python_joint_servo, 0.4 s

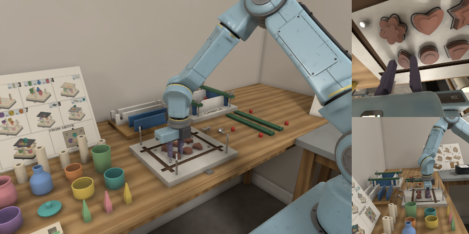R joints 12 46 36 111 -55 44 -139, 527 114 838, -1 0 -100, -1 -100 0, 28. Torso joints 498. Camera -42 525 1251, 75 -53 -39, -58 -82 -1
arm.servo_j([0.215, 0.804, 0.637, 1.935, -0.960, 0.772, -2.433])
arm.gripper.move(0.028)
torso.move(0.498)

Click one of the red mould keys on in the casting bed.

arm.servo_j([0.313, 0.725, 0.653, 1.932, -0.872, 0.829, -2.411])
arm.gripper.move(0.025)
